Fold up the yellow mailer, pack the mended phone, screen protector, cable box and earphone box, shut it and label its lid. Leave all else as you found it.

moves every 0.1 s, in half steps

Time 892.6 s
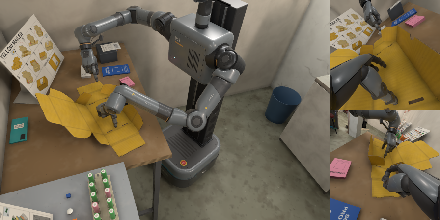C547 R411717522512599500513499401000t535578595i530610620m506540565r487537560e461671607 L443730451499600501569501427060t518507623i528404625m506455567r487458559e544702428

R455510470494496506500 Lt499495501i500502501m500501502r500501502
Li500501501m500501503r500501502
Lt499496501m500500503r500500502
R498502499500502500500 Lm500500503r500500502
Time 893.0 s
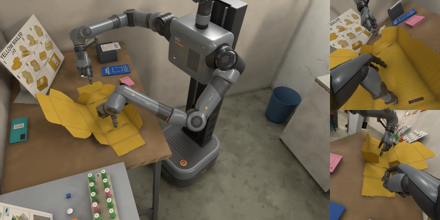C547 R406718518510600498515496401000t535578595i530610620m506540565r487537560e458673603 L443730450499600501569501427059t518506623i528404625m506457569r487459561e544702428

R496502499 Lt499495501i500502500
Rt500493508i500499501
Rt497472523i500498502m500501503r500500501
Rt490438530i500496503m500502507r500501504 Lm500500499
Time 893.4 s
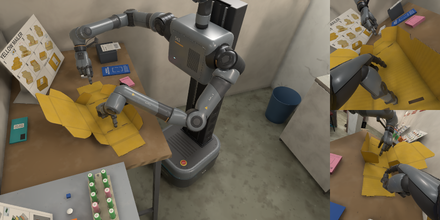C547 R406717518509600497514496401000t535569605i529610621m506541566r487537560e458673604 L443730451499600501569501427060t518506623i528404625m506456572r487459563e544702428

Rt485429520i499496502m500501507r500502506
Rt486444506m500501505r500502506
Rt491465496m500502504
Rt495482496
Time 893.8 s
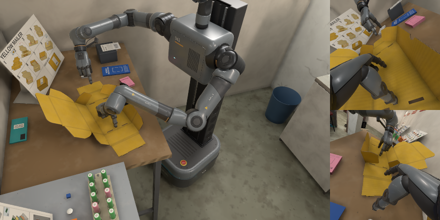C547 R406717518509600497514496401061t519496625i529606623m506542573r487539566e458673604 L443730451499600501569501427060t518506623i528404625m506456571r487459563e544702428

Rr500501500
hold
Lt499496501
Rt500502501i499492502 Li500501500m500500501
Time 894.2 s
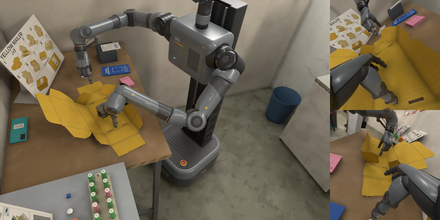C547 R406717518509600497514496401070t517488622i529605624m506544575r487540566e458673604 L443730451499600501569501427060t518506623i528404625m506456571r487459563e544702428

R493508496499500496500t500507502i499487502 Lr500500501
R490514492499500491500t500511502i499485499
R489516490498500489500t500513501i499489496
R489514490499500489500i499490489 Lm500500501
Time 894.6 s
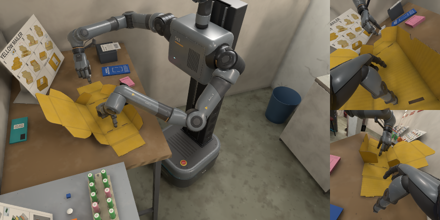C547 R404720517516599496514494401048t517501625i527587622m506544575r487540566e457675601 L443730451499600501569501427060t518506624i528404625m506457572r487459564e544702428

R490514492499500491500i500490486 Lt499497500
R490516492497498490500t500503495i500496493 Lr500501501
R490518492498500489500t500507490i500497495 Li500500501
R491518490499500489500t500511487i500500499 Lm500500501
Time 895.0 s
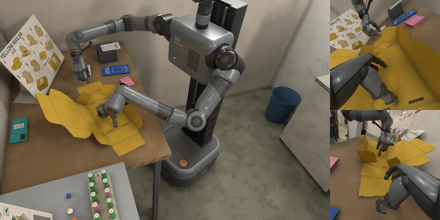C547 R403722516522597495514491401038t517507620i527579612m506544575r487540566e454678597 L443730451499600501569501427060t518507623i528404625m506457572r487460565e544702428

R494522487499500489500t500510497i500494497m500500499r500500499
R494526485499500491500t500496502i500500499m500501500r500500501 Lt499496501i500501500
R498534487500500494500t500500495m500500501r500500501 Lt499493502i500504500m500500499r500499499
R499536489499500497500t500504496i500497499m500500499r500500499 Lt499492502i500505500m500500497r500499498
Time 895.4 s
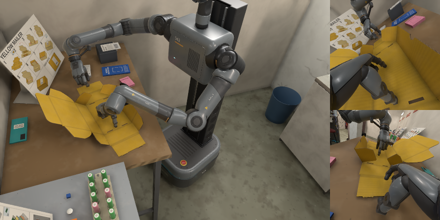C547 R403728513529596494514490401033t517512615i527578609m506544575r487540567e453682592 L443730451499600501569502427059t518506623i528404626m506457573r487460565e544702428

R503532492t500512495i499491497m500500497r500500497 Lr500500497
R502524494t500500496i500501500m500500501r500499500e502502501 Lm500500497r500500497
R501520496m500500502r500500501 Lm500500497r500500497
R501518496t500495498m500500502r500500502 Lt499493501i500504501r500499498
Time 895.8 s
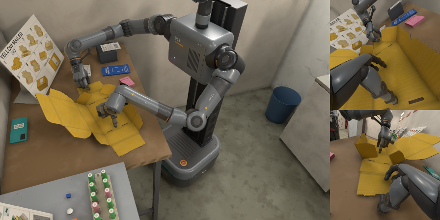C547 R404733512529596494513489401027t518517608i527577609m506544575r487540566e453683592 L443730451499600501569501427059t518506624i528404625m506456569r487459560e544702428

R505514491t499496500 Lt499494501i500503501
R509514486 Lr500500501
R512514483t500498500 Lt499494501i500504501
R513516481 Lt499491501i500506500r500499500
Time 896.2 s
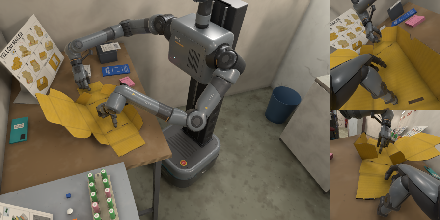C547 R405733510528596495514491401032t515513608i527578609m506544575r487540567e453683592 L443730451499600501569502427059t518506623i528405626m506457568r487459561e544702428

R512516483 Lt499490501i499507500m500499498r500499498
R510516482t502502499 L501522496
R510514484t503502499 Lt500491502i500504501m500499498r500500498
R508510488t503503499 L502522494t500493502i500502501r500500499
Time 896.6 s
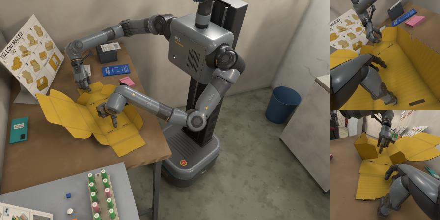C547 R405733510528596495514491401032t515512608i527578609m506544575r487540567e453683591 L443730450498600501569502427059t517507623i528407625m506455566r487458559e544702428

R506506489495500496500 Lt500494501i500500501m500500501r500500501
R505504491t504504499 Lt500495501i500499500m500501503r500501502
R503502491493502496500 L501522498m500501504r500501503
R503498491492504497500t504505498 Lt500494501i500501500
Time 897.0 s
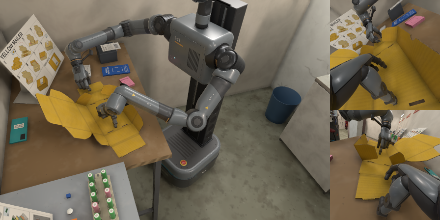C547 R405732509529595492514488402032t517512609i527578609m506544575r487540567e453684592 L443730450498600502569502427059t517507623i528407626m506456569r487459561e544702428

R503492491t504505498 Lm500500501
R505486491494502500500 L500522500t500494501i500499500
R507480492489502509500t503505498 Lt500495501m500500501r500500501
R508476488487504519500t503505497 L500522500i500497499
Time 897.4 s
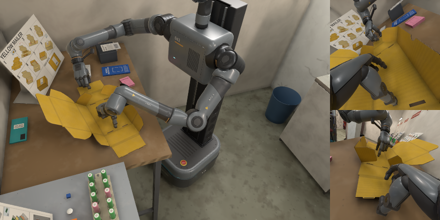C547 R405729509525596488513484402031t517514609i527578609m506544575r487540567e455683594 L443730450498600502568503427059t517508623i528408626m506456570r487459562e544702428

R510474484487504525500 Lt500495501m500500502r500500502
R513472481489500526500
R516472478491496520500 Lt500495501m500500502r500501502
R520472473495492515500 Li500496500
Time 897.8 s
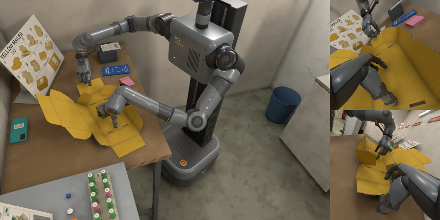C547 R407722507506598480518479404028t518516607i527578609m506544575r487540567e459681601 L443730450498600502569503427059t516508623i528408625m506456572r487460564e544702428

R521478469497490508500
R522484467497488501500t501501499 Lm500500501r500500501
R521492469499488497500e489496490
R520498471499490497500t500499500
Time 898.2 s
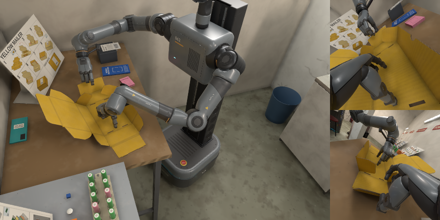C547 R411716502506598480527480406026t519519606i527578609m506544575r487540567e457680599 L443730450498600502569502427060t516508623i528407626m506456573r487460565e544702428

R520502473498492499500t500498501
R517504474498492499500t499497501
R510508484t499496501
R503512492t499496501
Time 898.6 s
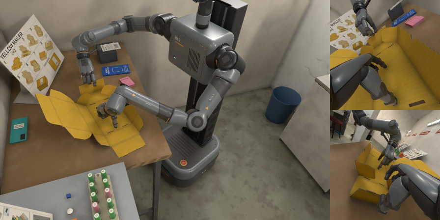C547 R414715498506598480531479407027t518517607i527578609m506544575r487540567e456680597 L443730450498600502569502427059t516507623i528407626m506456573r487460565e544702428

hold
Rt500497501 Lm500500501
Rt500497501
hold
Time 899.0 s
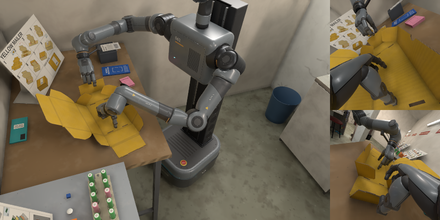C547 R414715498506598480531479407030t517514608i527578609m506544575r487540567e456680597 L443730450498600501569502427059t516507623i528407626m506456574r487460565e544702428

hold
R499496502495492496500
R497480509491486495500
R477486530489490494500t500501500
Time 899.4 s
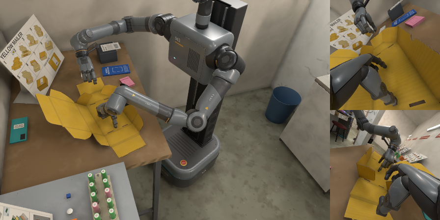C547 R414712499509597477536475410032t517513608i527578609m506544575r487540567e455680597 L443730450498600502568502427060t516508623i528407626m506456574r487460565e544702428

R460508554487496494500
R457544559487500494500
R462570548487500494500
R484570516489500494500
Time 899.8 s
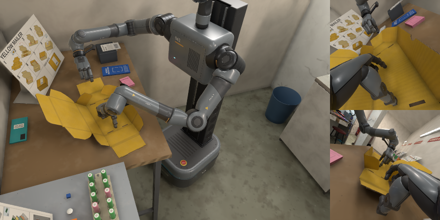C547 R407722510514594467536465413030t517514608i527578609m506544575r487540567e459686598 L443730450498600502568502427060t516508623i528407626m506456574r487460565e544702428

R508554484493500496500e507524492
R524530460496500499500e504514495
R529508453
R519500468
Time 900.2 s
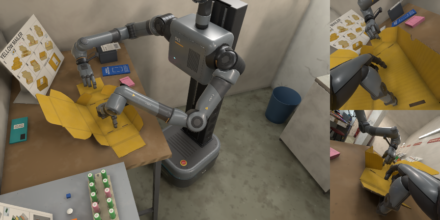C547 R412727503515593465535462415030t517514608i527578609m506544575r487540567e460690596 L443730450498600502568502427060t516508623i528407626m506456574r487460565e544702428

hold
R499504497
Rt500501499
R499500497
